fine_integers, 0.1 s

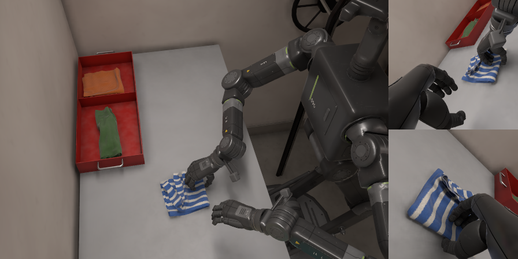R 457 41 16, 5 1 -100, 100 9 5, 33, tips 15 22 124, 21 70 125, 4 70 125, -12 70 122, -28 73 110. L 403 244 154, 21 -16 -97, -76 60 -26, 40, tips 15 -19 124, 21 -74 125, 4 -74 126, -12 -75 122, -28 -77 109. Base. Camera 583 721 1234, -9 -61 -79, -99 15 0
45726,4119,1611,21011,22913,568,3296,1507,2229,12450,2073,7042,12517,368,7008,12491,-1240,7025,12166,-2806,7276,10954,40282,24420,15363,-13152,26973,-3526,3989,1493,-1925,12421,2109,-7398,12545,432,-7429,12556,-1212,-7457,12174,-2758,-7667,10889,0,0,0

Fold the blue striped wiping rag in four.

46030,4174,1438,20958,22850,629,2521,1511,2749,12442,2073,6649,12515,368,6616,12490,-1240,6538,12165,-2705,6790,10954,40295,24423,15357,-13150,26970,-3525,4023,1466,-1902,12418,2112,-7394,12548,431,-7465,12544,-1209,-7462,12170,-2751,-7673,10886,-2,16,0
